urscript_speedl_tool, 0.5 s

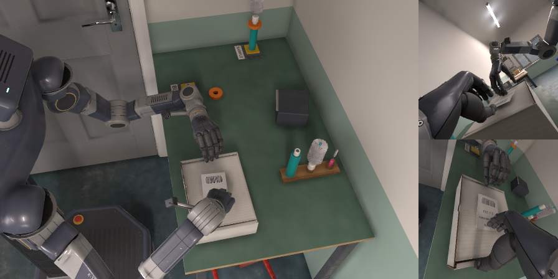R 11 1067 485, -1 100 -5, 31 5 95, 81, tips 15 -1 124, 21 94 126, 4 97 125, -13 94 122, -27 93 108. L -7 1046 668, 24 57 -79, -17 82 54, 16, tips 16 -31 124, 21 -62 125, 4 -62 125, -12 -63 122, -27 -65 109. Base. Camera 1163, 0 82 58, 100 0 0

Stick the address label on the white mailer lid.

speedl(in_tool([-0.005, -0.008, 0.000, 0.00, 0.00, 0.00]), a=5) # right
rq_move(43) # right
set_thumb([0.000, 0.000, 0.000]) # right
set_index([0.000, 0.000, 0.000]) # right
set_middle([0.000, -0.004, 0.001]) # right
set_ring([0.000, 0.000, 0.000]) # right
set_little([0.000, 0.000, 0.000]) # right
speedl(in_tool([0.046, 0.028, -0.111, 0.00, -0.39, -0.27]), a=5) # left
rq_move(213) # left
set_thumb([0.000, 0.000, 0.000]) # left
set_index([0.000, 0.000, 0.000]) # left
set_middle([0.000, 0.000, 0.000]) # left
set_ring([0.000, 0.000, 0.000]) # left
set_little([0.000, 0.000, 0.000]) # left
set_base([0.000, 0.000, 0.000])
